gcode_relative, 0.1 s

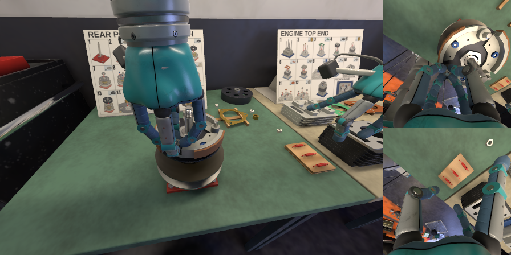R 294 -350 109, -4 1 -100, 1 -100 -1, 43, tips 0 -29 123, 94 0 110, 0 28 123, -96 0 108. L 304 -12 134, -1 -4 -100, 99 -13 0, 9, tips 0 11 123, 11 0 123, 0 -11 123, -12 0 122. Base. Head -9 38. Camera 162 -14 271, 78 -13 -62, -16 -99 0

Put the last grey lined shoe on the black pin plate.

T1 G91 G1 X0.0 Y0.0 Z0.0 A0.0 B0.0 C0.0 S43.6
T2 G91 G1 X-0.3 Y0.0 Z-2.4 A0.0 B0.0 C0.0 S0.0
